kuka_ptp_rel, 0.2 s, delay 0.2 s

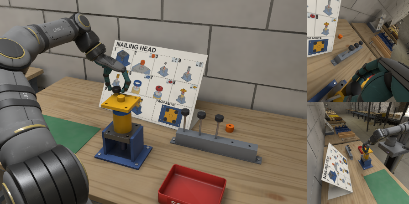R joints -64 59 -70 67 17 83 88, 530 145 224, 1 1 -100, 18 -98 -1, 31, tips 13 17 105, 20 61 105, 6 61 105. Torso joints 567. Base. Camera -174 -268 605, 82 33 -47, 38 -92 0

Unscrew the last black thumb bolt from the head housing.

PTP_REL {A1 0.36, A2 0.27, A3 0.06, A4 -0.58, A5 0.05, A6 0.56, A7 0.69}
GRIP(30.8)
